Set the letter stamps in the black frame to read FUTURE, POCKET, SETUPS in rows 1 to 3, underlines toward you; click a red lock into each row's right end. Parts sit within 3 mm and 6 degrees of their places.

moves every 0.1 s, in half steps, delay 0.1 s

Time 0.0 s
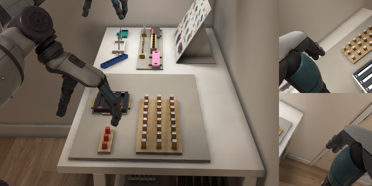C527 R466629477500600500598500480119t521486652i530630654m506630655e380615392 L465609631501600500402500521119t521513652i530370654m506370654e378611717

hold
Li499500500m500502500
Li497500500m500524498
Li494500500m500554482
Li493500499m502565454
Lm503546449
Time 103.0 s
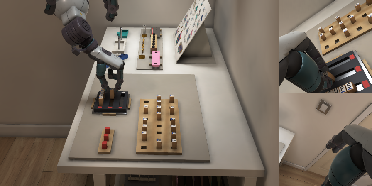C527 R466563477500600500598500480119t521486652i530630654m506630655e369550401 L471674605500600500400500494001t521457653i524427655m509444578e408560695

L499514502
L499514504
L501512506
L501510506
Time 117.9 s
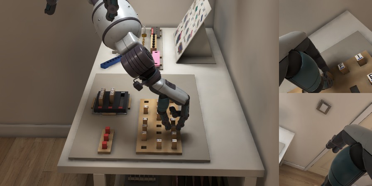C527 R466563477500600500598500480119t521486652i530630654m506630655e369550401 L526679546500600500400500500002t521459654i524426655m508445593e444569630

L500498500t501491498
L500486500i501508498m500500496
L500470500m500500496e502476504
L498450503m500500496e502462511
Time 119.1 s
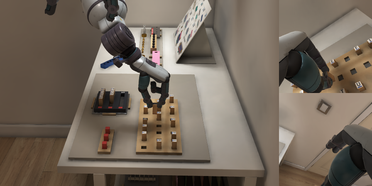C527 R466563477500600500598500480119t521486652i530630654m506630655e369550401 L507666564501600501400501498001t521458653i524427655m509445579e436557658

L418502577501496503500e454494585
L418504577501496503500e450498582
L419502579501496503500e447498580
L419502579e443498580
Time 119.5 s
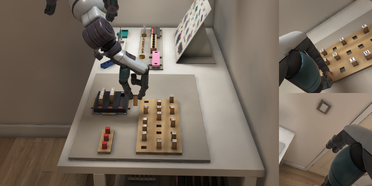C527 R466563477500600500598500480119t521486652i530630654m506630655e369550401 L490666580501600500400501495001t521458653i524427655m509445579e426556675

L420504574499498502500e440502576
L428512565500498500500e445504565
L442524555e456510548
L462534535
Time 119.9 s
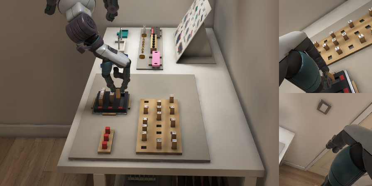C527 R466563477500600500598500480119t521486652i530630654m506630655e369550401 L475667594501600500400501493001t521458653i524427655m509445579e415557688

L482538517501500503500
L494524501
hold
hold
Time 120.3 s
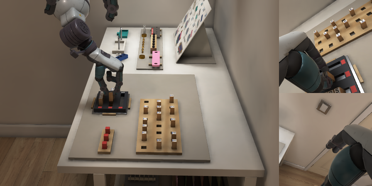C527 R466563477500600500598500480119t521486652i530630654m506630655e369550401 L471673597500600500400500493001t521458653i524427655m509445579e413560689

L499500502
hold
hold
L501500498500502500500
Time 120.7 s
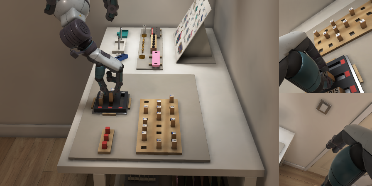C527 R466563477500600500598500480119t521486652i530630654m506630655e369550401 L471673597500600500400500493001t521458653i524427655m509445579e413560689

L501502498500506500500
L500504500
L501508503
L501510503
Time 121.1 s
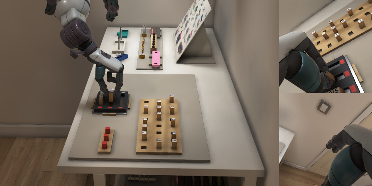C527 R466563477500600500598500480119t521486652i530630654m506630655e369550401 L471674597500600500400500496001t521458653i524427655m509445579e413560690

L500510500
L500512500
L501514503
L499514504
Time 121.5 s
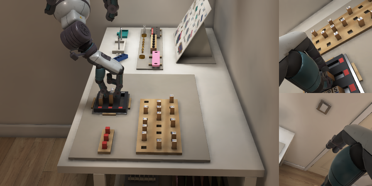C527 R466563477500600500598500480119t521486652i530630654m506630655e369550401 L471676597500600500400500496001t521458653i524427655m509445579e413561689

L499510504
L501506503
L501504503e503496499
hold
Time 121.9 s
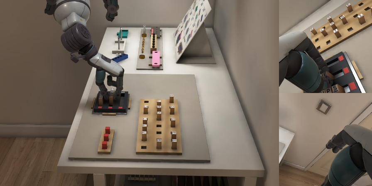C527 R466563477500600500598500480119t521486652i530630654m506630655e369550401 L471678598500600500400500496001t521458653i524427655m509445579e413562689

hold
hold
hold
hold
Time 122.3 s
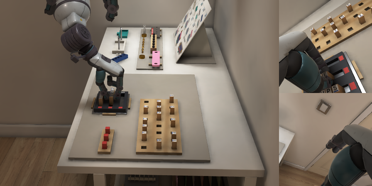C527 R466563477500600500598500480119t521486652i530630654m506630655e369551401 L471678598500600500400500496001t521458653i524427655m509445579e414562689

Lt501496499i501504499
Lt499500500i500501500
Lt500501500i500499500
hold
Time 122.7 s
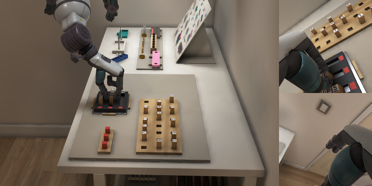C527 R466563477500600500598500480119t521486652i530630654m506630655e369551401 L471678598500600500400500496002t521458653i524427655m509445579e414562689

L502500501t501501500i500499500
Lt500501500i499499500
Lt500504500i499496500
hold
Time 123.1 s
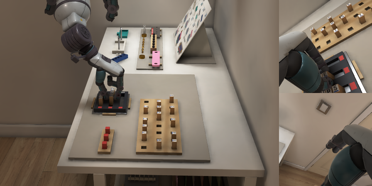C527 R466563477500600500598500480119t521486652i530630654m506630655e369551401 L471678598500600500400500496005t521460653i524425655m509445579e414561689

Lm500500502
hold
Lt500503500m500500501
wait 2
L501500498t500504501
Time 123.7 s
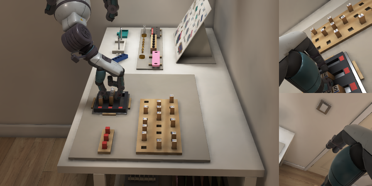C527 R466563477500600500598500480119t521486652i530630654m506630655e369551401 L472678598500600500400500496008t521462652i523421655m509445580e414561689

L503500499
L504500501
L502488501
L502470501
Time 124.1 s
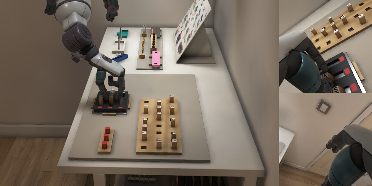C527 R466563477500600500598500480119t521486652i530630654m506630655e369551401 L472677598500600500400500496011t521464653i523421655m509445580e414561689

L508454491t500501500m500500501
L519450474t500499500m500502504e512474489
L536460452t500498500m500503506e536478464
L553480430500502500500m500500509e555488438
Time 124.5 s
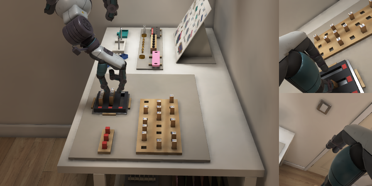C527 R466563477500600500598500480119t521486652i530630654m506630655e369550401 L475669595500600500400500496010t521465653i523421655m509446583e414558689

L563500415e566504419
L571504408500504500500e567504410
L569504406m500500503e563506408
L566504407501504498500m500500503e557508406
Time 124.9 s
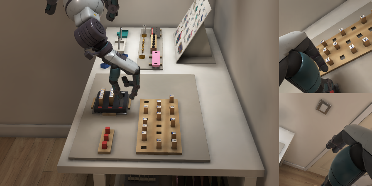C527 R466563477499600500598501480119t521486652i530630654m506630655e369550401 L489669576499600500400499498009t521463653i523421655m509446591e429557670

L563504412e548510412
L558504423e537508422
L540516443498502499500e528516439
L526526464
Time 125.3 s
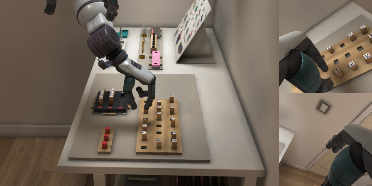C527 R466563477500600500598500480119t521486652i530630654m506630655e369550401 L501670560500600501400500500009t521463653i523421655m509446593e437559654

L514526483
hold
hold
hold
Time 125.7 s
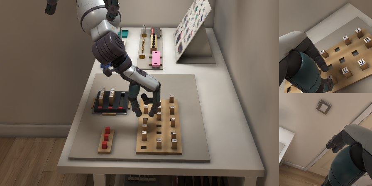C527 R466563477500600500598500480119t521486652i530630654m506630655e369550401 L503673558500600500400500500009t521463653i523421655m509446593e438562651

hold
L500516500
L500530500
L499536502
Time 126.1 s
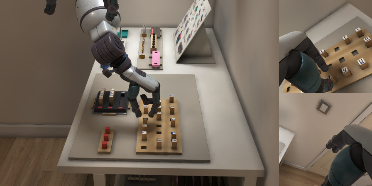C527 R466563477500600500598500480119t521486652i530630654m506630655e369550401 L502676558500600500400500500009t521463653i523421655m509446593e438564650

L500524500
L500512500e503502492
hold
L500500500
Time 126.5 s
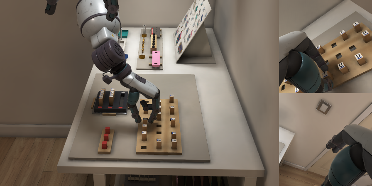C527 R466563477500600500598500480119t521486652i530630654m506630655e369550401 L503679558500600500400500500009t521463653i523421655m509446593e439565649

Lt500498500i500503500
Lt500494500i501506500
Li501506500
Lt500495500i501506500
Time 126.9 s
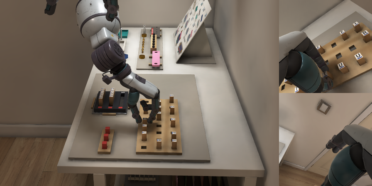C527 R466563477500600500598500480119t521486652i530630654m506630655e369550401 L502680558500600500400500500003t521459654i524426655m509446593e439565649

Lt500499499i500503499
Lt501495498i501506498m500500498
L500500500t501491497i502509497m500501496
Lt501490497i502509497
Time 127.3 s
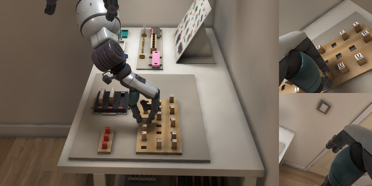C527 R466563477500600500598500480119t521486652i530630654m506630655e369550401 L502680558500600500400500500001t522458653i524427655m509446591e439565649

L500496500i501510497m500500496
L500484500m500500496
L499468502m500500496
L494446506m500500496
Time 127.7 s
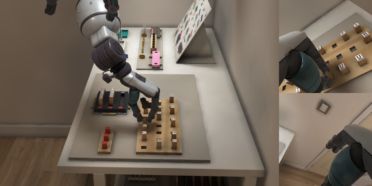C527 R466563477500600500598500480119t521486652i530630654m506630655e369550401 L503677558500600500400500500001t521458653i524428655m509446586e438564651

L486434514502498501500e491458528
L467446538m500500496e481460547
L446470563502496501500e469474568
L428494584500494500500m500499497e457492587
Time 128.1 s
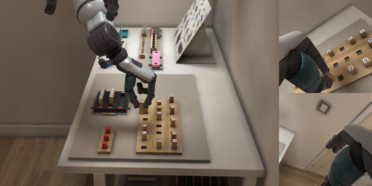C527 R466563476500600500598500480119t521486652i530630654m506630655e369550401 L496666565500600501400500499001t521458653i524428655m509446581e435557660

L423500591500494500500e449496591
L422500592499494502500e442496591
L422502590m500499499e437498588
L427512581501496503500e442504577
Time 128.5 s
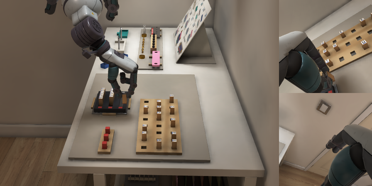C527 R466563477500600500598500480119t521486652i530630654m506630655e369550401 L480666583500600500400500495001t521458653i524428655m509445580e423557678

L439520567e450508561
L459534545e471514533
L480538523e488516511
L494528506
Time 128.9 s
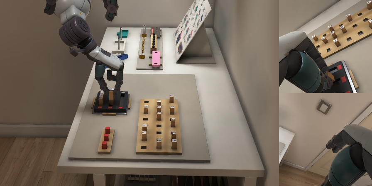C527 R466563477500600500598500480119t521486652i530630654m506630655e369551401 L471672593500600500400500494002t521458653i524428655m509444579e416559687

hold
hold
hold
hold
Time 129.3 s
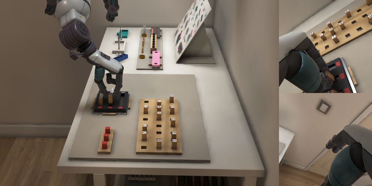C527 R466563477500600500598500480119t521486652i530630654m506630655e369550401 L471673593500600500400500494002t521458653i524428655m509444579e416560686

L500502500500502500500
L500504500500504500500
L502508501
L502508501
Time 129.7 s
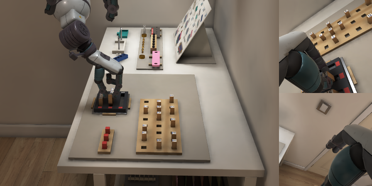C527 R466563477500600500598500480119t521486652i530630654m506630655e369550401 L471674593500600500400500495002t521458653i524428655m509444579e416560687

L500510500
L500510500
L499512502
L501514503
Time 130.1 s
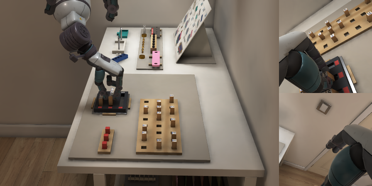C527 R466563477500600500598500480119t521486652i530630654m506630655e369550401 L471676594500600500400500495002t521458653i524428655m509444579e416561686

L499514504
L499510504
L499506504
hold
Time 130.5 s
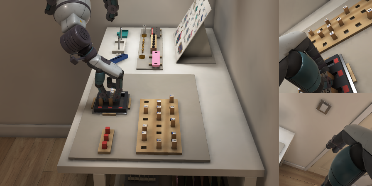C527 R466563477500600500598500480119t521486652i530630654m506630655e369550401 L471678594500600500400500495002t521458653i524428655m509444579e416562686

hold
hold
Lt501496499i501505499
L502500501t501500500i500501500
Lt500501500i500499500
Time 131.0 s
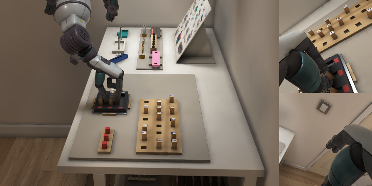C527 R466563477500600500598500480119t521486652i530630654m506630655e369550401 L471678594500600500400500495002t521458653i524427655m509444579e416562686

hold
Lt500501500i500499500
Li500499500
Lt500504500i499496500
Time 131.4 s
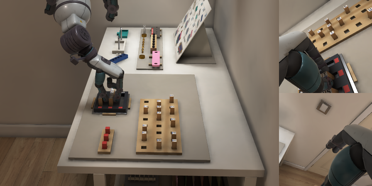C527 R466563477500600500598500480119t521486652i530630654m506630655e369550401 L471678595500600500400500495005t521460653i524426655m509444579e416562686

Lt500505500
hold
Lt500505500
hold
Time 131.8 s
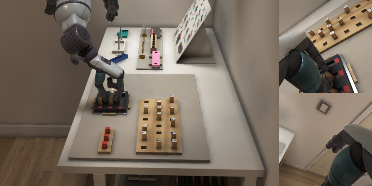C527 R466563477500600500598500480119t521486652i530630654m506630655e369550401 L472678595500600500400500495008t522462652i523422655m509444579e416562686

Lt500505500
hold
L500502500t499506501
L502502501
L503500499t499506502
L502490501
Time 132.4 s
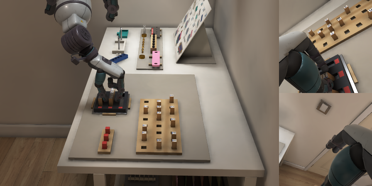C527 R466563477500600500598500480119t521486652i530630654m506630655e369550401 L472678595500600500400500495011t521464652i523422655m509444579e416562686

L500472500e496482507
L504454493t500503501e499474504
L517444482t500499500m500500501e508470496
L531458463t501496500i500499500m500502505e524480475
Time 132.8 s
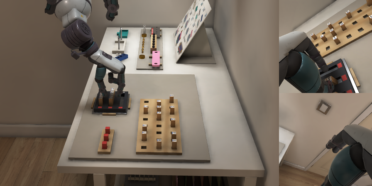C527 R466563477500600500598500480119t521486652i530630654m506630655e369551401 L473671593500600500400500495014t521468654i523422655m509444579e416558687

L553476442t501495499m500501504e543488449
L567494427500502500500m500501508e557498428
L572506420m500499506e561504418
L574504417m500500504e556506415
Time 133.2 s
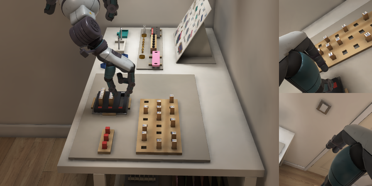C527 R466564477499600500598501480119t521486652i530630654m506630655e369551401 L485668580499600500400499496009t522463653i523421655m509446588e426557674

L575498415501502498500m500500503e553504413
L572500416m500500503e548506412
L571506418501504498500e544510412
L575502415m500500503e538508413
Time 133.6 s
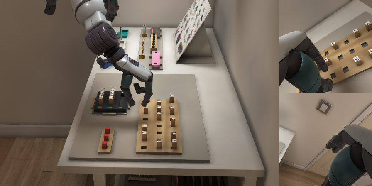C527 R466563477499600500598501480119t521486652i530630654m506630655e369550401 L498669565499600501400499497009t522463653i523421655m509446591e434558660

L576502418498502499500e535508411
L570506419498502499500e531514410
L573504419e526516409
L568502423499502497500e521516411
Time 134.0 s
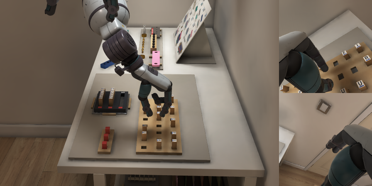C527 R466563477500600500598500480119t521486652i530630654m506630655e369550401 L516669547499600500400499499009t522463653i523421655m509446593e443560637

L557506435e517518420
L542514454
L527524470
L513526487
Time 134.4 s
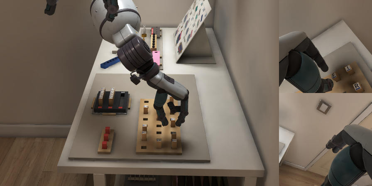C527 R466563476500600500598500480119t521486652i530630654m506630655e369550401 L525671536499600501400499500009t522463653i523421655m509446593e446563625

L507514497
hold
hold
hold
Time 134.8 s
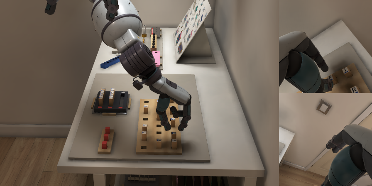C527 R466563477500600500598500480119t521486652i530630654m506630655e369550401 L526673535500600500400500500009t522463653i523421655m509446593e446566622

hold
hold
L500514500
L500526500
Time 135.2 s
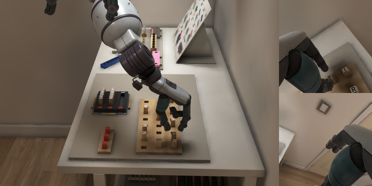C527 R466563477500600500598500480119t521486652i530630654m506630655e369550401 L526674535500600500400500500009t522463653i523421655m509446593e446566622

L497534501
L500524500
L500514500
Le502498494
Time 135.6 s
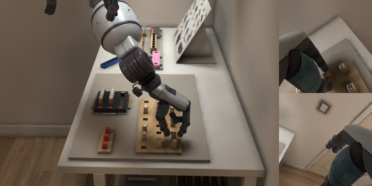C527 R466563477500600500598500480119t521486652i530630654m506630655e369550401 L526679535500600500400500500009t522463653i523421655m509446593e445570621

hold
Li500504500
Lt500497501i501507500
Li501507500
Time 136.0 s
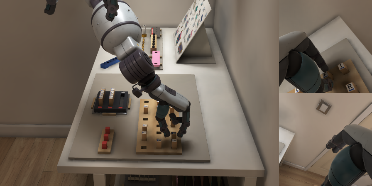C527 R466563477500600500598500480119t521486652i530630654m506630655e369550401 L526680535500600500400500500007t522462653i524424656m509446593e445569621

Lt500496500i501507499
Li500504500
L500500500t500496499i501505499m500500499
Lt500492498i501508497m500500496
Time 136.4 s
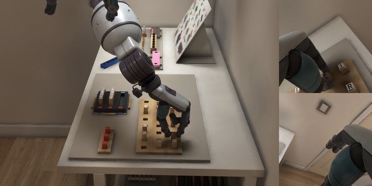C527 R466563477500600500598500480119t521486652i530630654m506630655e369550401 L526680535500600500400500500003t522460654i524428656m509446593e445569621

Lt500490497i502511496
L500498500m500500496
L500486500m500500496
L499470502m500500496
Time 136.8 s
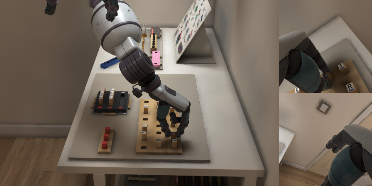C527 R466563477500600500598500480119t521486652i530630654m506630655e369551401 L526679535500600500400500500002t521459653i524429655m509446587e445569621

L497448505t501491498m500500496
L492436512e501456527
L480444534m500500496
L465468563
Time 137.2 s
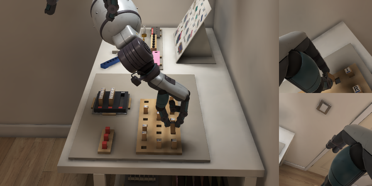C527 R466563477500600500598500480119t521486652i530630654m506630655e369550401 L524667538501600500400501500002t521459653i524429655m509446583e445561627

L453490586501498503500m500500496
L448496597e474482598
L446500601499496502500t502491498m500499498e468480599
L443502601e465484597
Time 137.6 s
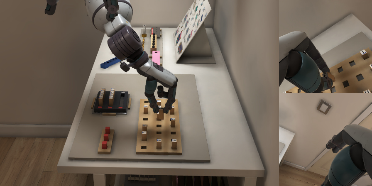C527 R466563477500600500598500480119t521486652i530630654m506630655e369550401 L514666557501600500400501498002t521459653i524429655m509445579e440558647

L441504600e461490596
L444500600502496501500e456492596
L447500599e451492592
L446502601501496503500e446494589
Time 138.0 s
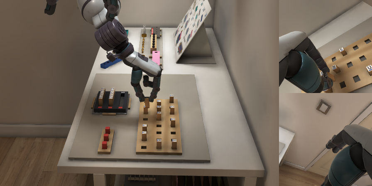C527 R466563477500600500598500480119t521486652i530630654m506630655e369551401 L502666576501600500400501496002t521459653i524429655m509445579e431556666

L446500601e441492590
L443500601499496502500e436494587
L441504600e432496585
L446502596e430496581
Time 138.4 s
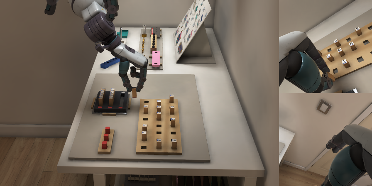C527 R466563477499600500598501480119t521486652i530630654m506630655e369550401 L492666594500600500400500494002t521459653i524429655m509445579e422555680

L451512585502500501500
L459524569
L474532543e466522530
L486536522e481532514
